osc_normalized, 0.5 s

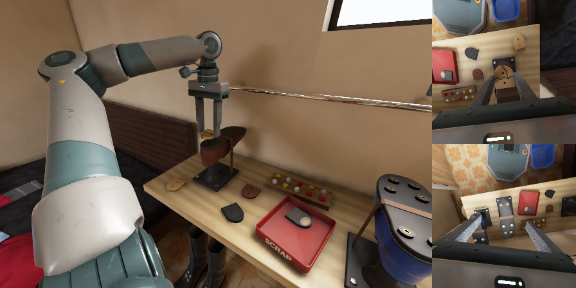R 522 34 1170, 0 0 -100, 0 100 0, 128. L 422 552 978, 0 0 -100, -30 95 0, 57. Base. Head 54 26. Camera 107 77 1210, 53 73 -44, 81 -59 0

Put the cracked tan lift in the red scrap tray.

[0.000, 0.000, 0.000, 0.000, 0.000, 0.000, -1.00, 0.040, -0.436, 0.066, 0.001, 0.004, -0.086, 0.27, 0.000, 0.000, 0.000, 0.000, 0.000]
